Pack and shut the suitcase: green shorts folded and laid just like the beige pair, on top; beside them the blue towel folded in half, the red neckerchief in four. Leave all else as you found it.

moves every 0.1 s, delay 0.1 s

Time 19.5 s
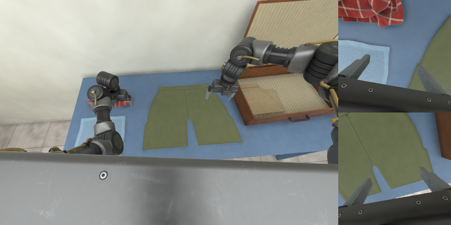C563 R567658355500600500600500497110e609564320 L429677354500600500600500498110e440632282 E502562

hold
E490497
E465489
E431478
E398467
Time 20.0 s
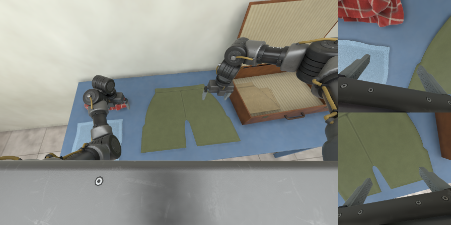C561 R558658359500600500600500504110e602564327 L421677349500600500600500504110e437633277 E498561

E377460
E373459
E387464
E419474
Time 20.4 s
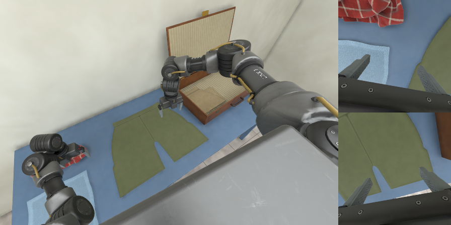C551 R485661368500600500583500555110e539567363 L373681288500600500583500556110e423636235 E467551

hold
hold
hold
hold
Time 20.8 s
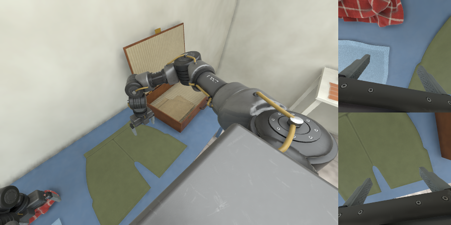C548 R463662363500600500574500568110e518568366 L365682266500600500574500568110e424637222 E458548

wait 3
E508502
E531508
E565517
E599526
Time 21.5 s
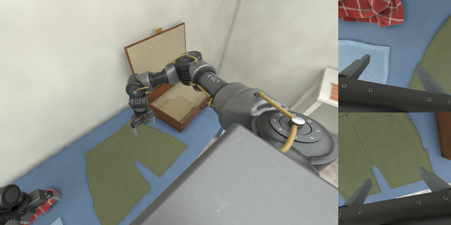C549 R471662365500600500577500563110e526568365 L368681274500600500577500563110e423637226 E461549

E622533
E629535
E618532
E588524
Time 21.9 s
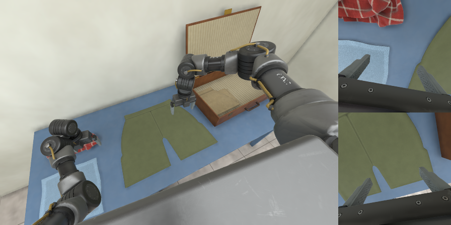C557 R537659365500600500598500520110e586565340 L404679333500600500598500520110e431634265 E489556

E552514
hold
hold
hold
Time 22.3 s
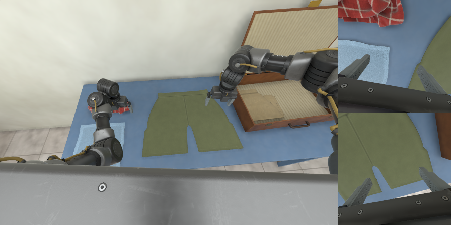C560 R568658354500600500600500497110e609564318 L430678354500600500600500497110e440633282 E503560

hold
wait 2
B500500497
B500500484
B500500466
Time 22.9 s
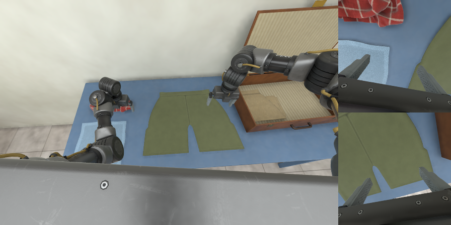C560 R568658354500600500600500496110e611564317 L431678355500600500600500496110e441633282 E503560

R502500499 L502499500 B500500449
R504500499 L504499500 B500500442
B500500445
B500500457
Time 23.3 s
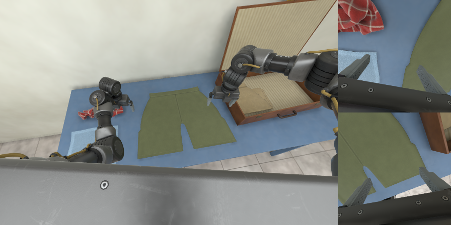C560 R569658354500600500600500496110e612564315 L431678355500600500600500496110e442633283 E503560

B500500477
R496499500 L496501500
R495500501 L495501500
hold
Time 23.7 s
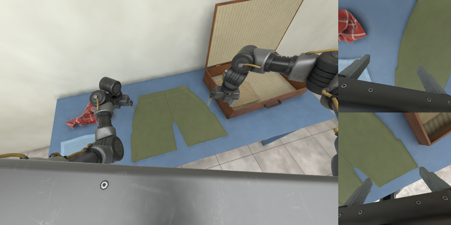C560 R568658354500600500600500496110e610564318 L431678355500600500600500496110e440633282 E503560

R501500500
hold
L502499499
hold
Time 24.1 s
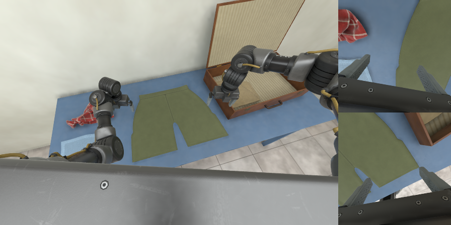C560 R568658354500600500600500496110e609564318 L430678355500600500600500496110e440633282 E503560

hold
hold
hold
hold
